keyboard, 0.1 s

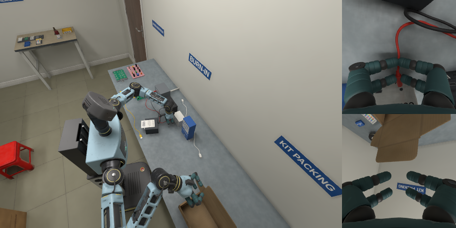R 151 753 157, 81 58 -9, 1 14 99, 25, tips 19 -20 109, 19 20 109, -19 20 109, -19 -20 109. L 2 1120 816, -1 100 0, -32 -1 95, 0, tips 19 4 108, 19 -7 108, -19 -11 108, -19 10 108. Base. Camera 1146, 2 78 63, 100 -2 0

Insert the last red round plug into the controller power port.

L> d2 w1
